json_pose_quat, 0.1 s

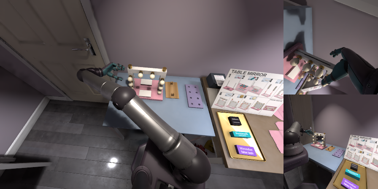R 433 502 201, 28 -89 -35, 95 30 -1, 92, tips 15 -7 125, 24 101 126, 6 100 125, -10 41 66, -22 39 59. Base. Camera 6 184 745, 49 19 -85, 36 -93 0
{"arm": {"position": [0.433, 0.502, 0.201], "rotation": [0.456, 0.484, 0.665, -0.340], "gripper": 0.092, "thumb": [0.015, -0.007, 0.125], "index": [0.024, 0.101, 0.126], "middle": [0.006, 0.100, 0.125], "ring": [-0.010, 0.041, 0.066], "little": [-0.022, 0.039, 0.059]}, "base": [0.000, 0.000, 0.000]}

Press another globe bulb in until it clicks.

{"arm": {"position": [0.445, 0.493, 0.247], "rotation": [0.330, 0.508, 0.758, -0.243], "little": [-0.021, 0.040, 0.059]}}
